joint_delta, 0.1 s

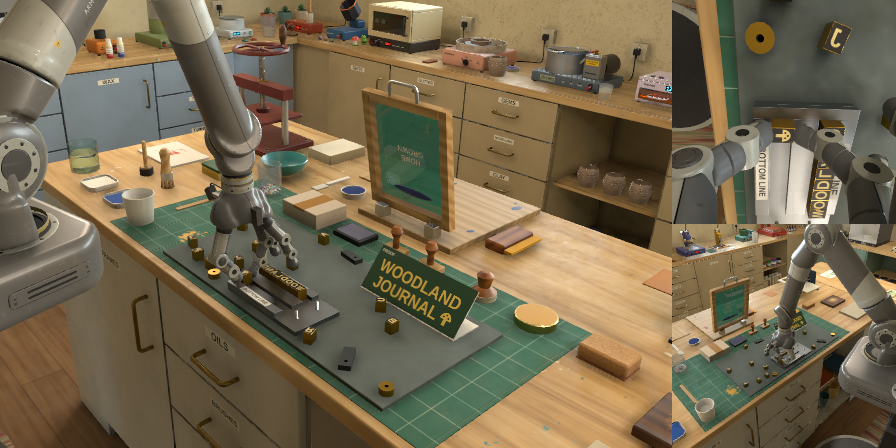R joints -7 38 -9 124 12 20 -10, 505 -15 53, 5 -1 -100, 98 -21 5, 15, tips 0 -21 175, 30 95 176, 0 17 178, -30 95 176. Torso joints 877. Base. Camera -332 -832 693, 74 53 -42, 59 -81 2

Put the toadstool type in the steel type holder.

R500499500500500501500487t500499500i500500500m500501500r500500500 B500500500
